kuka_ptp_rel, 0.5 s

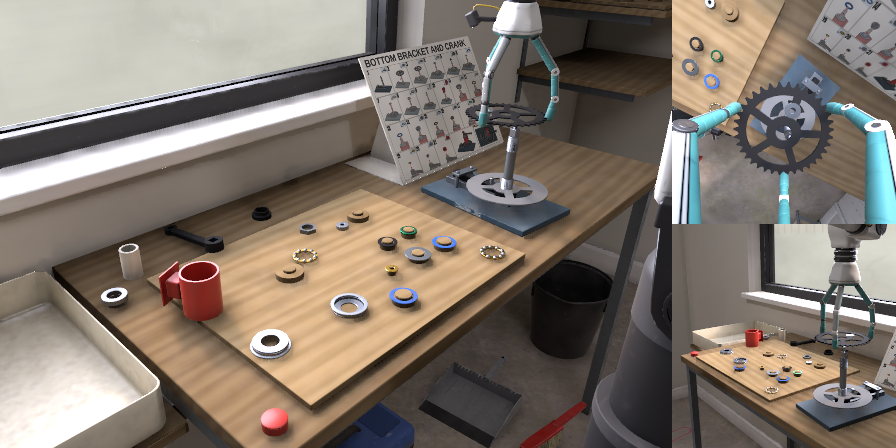R joints 48 89 -57 88 -91 80 -83, 411 -565 208, 0 0 -100, -13 -99 0, 144, tips 0 -78 200, 67 39 200, -68 40 200. Torso joints 503. Base. Camera 1 506 532, 54 -70 -46, -79 -61 0

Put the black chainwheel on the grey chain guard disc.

PTP_REL {A1 -0.74, A2 1.36, A3 -0.38, A4 -0.41, A5 1.16, A6 -0.96, A7 -5.30}
GRIP(129.3)
